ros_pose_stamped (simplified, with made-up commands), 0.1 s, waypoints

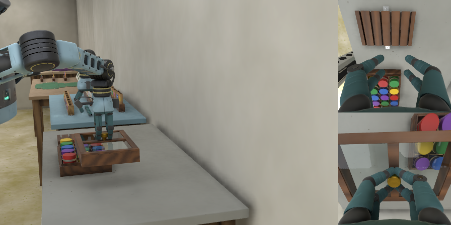R 443 -76 149, 1 -1 -100, -20 98 -1, 0, tips 19 -5 130, 19 5 131, -19 4 131, -19 -5 131. L 338 380 160, 1 -1 -100, 98 21 0, 42, tips 18 29 131, 19 -29 131, -19 -29 131, -19 29 131. Base. Camera 575 -1508 502, 6 98 -19, 100 -6 -1
right_pose: {position: {x: 0.4431, y: -0.0759, z: 0.1486}, orientation: {x: -0.100, y: 0.995, z: -0.006, w: 0.003}}
right_gripper: {position: 0.0000}
right_thumb: {thumb_x: 0.0192, thumb_y: -0.0047, thumb_z: 0.1297}
right_index: {index_x: 0.0186, index_y: 0.0048, index_z: 0.1308}
right_middle: {middle_x: -0.0186, middle_y: 0.0044, middle_z: 0.1310}
right_ring: {ring_x: -0.0186, ring_y: -0.0052, ring_z: 0.1311}
left_pose: {position: {x: 0.3379, y: 0.3802, z: 0.1597}, orientation: {x: 0.629, y: 0.777, z: -0.002, w: 0.006}}
left_gripper: {position: 0.0425}
left_thumb: {thumb_x: 0.0183, thumb_y: 0.0292, thumb_z: 0.1308}
left_index: {index_x: 0.0186, index_y: -0.0295, index_z: 0.1311}
left_middle: {middle_x: -0.0186, middle_y: -0.0294, middle_z: 0.1314}
left_ring: {ring_x: -0.0186, ring_y: 0.0293, ring_z: 0.1311}
base: {forward: 0.0000, left: 0.0000, turn_left: 0.000}

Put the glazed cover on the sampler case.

right_pose: {position: {x: 0.3999, y: 0.0018, z: 0.1483}, orientation: {x: -0.101, y: 0.995, z: 0.000, w: 0.001}}
right_thumb: {thumb_x: 0.0182, thumb_y: 0.0189, thumb_z: 0.1148}
right_index: {index_x: 0.0186, index_y: -0.0324, index_z: 0.1022}
right_middle: {middle_x: -0.0186, middle_y: -0.0328, middle_z: 0.1014}
right_ring: {ring_x: -0.0186, ring_y: 0.0328, ring_z: 0.1014}
left_pose: {position: {x: 0.3379, y: 0.3830, z: 0.1594}, orientation: {x: 0.629, y: 0.778, z: -0.001, w: 0.000}}
left_gripper: {position: 0.0423}
left_thumb: {thumb_x: 0.0193, thumb_y: 0.0301, thumb_z: 0.1307}
left_index: {index_x: 0.0186, index_y: -0.0297, index_z: 0.1311}
left_middle: {middle_x: -0.0186, middle_y: -0.0296, middle_z: 0.1315}
left_ring: {ring_x: -0.0186, ring_y: 0.0294, ring_z: 0.1311}
base: {forward: -0.0004, left: 0.0003, turn_left: -0.001}
